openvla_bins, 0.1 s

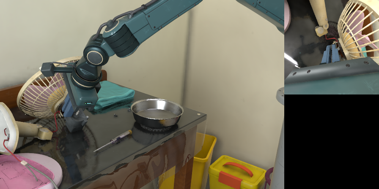R -187 39 883, -44 61 66, -35 -79 50, 6. Camera 426, 4 -94 -35

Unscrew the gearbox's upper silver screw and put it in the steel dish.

128 129 128 143 109 106 0
